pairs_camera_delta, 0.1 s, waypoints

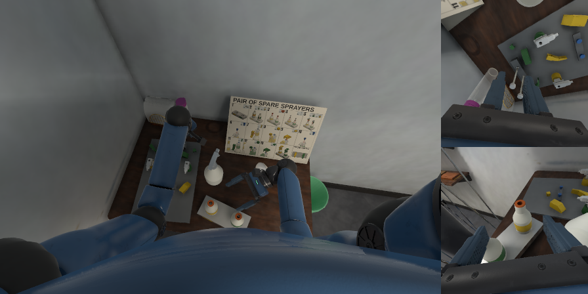R 56 192 829, -83 51 22, -38 -81 45, 94. L -143 -39 874, -6 23 97, -72 67 -20, 32. Base. Camera 990, 0 -47 -88

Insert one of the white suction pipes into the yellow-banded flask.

R: position x=+1 y=+0 z=+0 rotation rx=+0.2 ry=+0.4 rz=-0.3 | L: position x=-51 y=-29 z=+52 rotation rx=+5.0 ry=-1.1 rz=+19.4 grip=+1 | base forward=+0 left=+0 turn_left=+0.0
